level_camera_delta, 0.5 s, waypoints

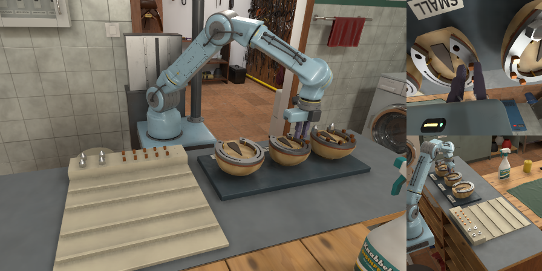R 342 369 797, 0 100 -1, 94 0 33, 16. Base. Camera 486, 1 44 90, 100 -3 0

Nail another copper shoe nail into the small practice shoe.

R494482500500500500504 B500500500
